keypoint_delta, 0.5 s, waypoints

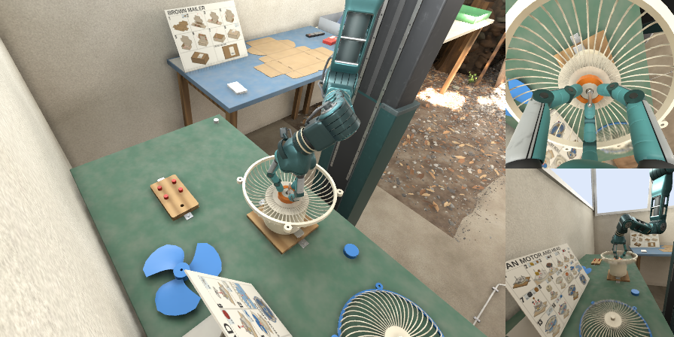R 124 547 495, 0 100 0, 96 0 -27, 28, tips 0 -22 153, 19 11 153, -20 11 152. Base. Camera 1479, 3 69 72, 100 -5 0

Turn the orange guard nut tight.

R500506502506499454494499547t500500500i501500500m501500501 B500500500
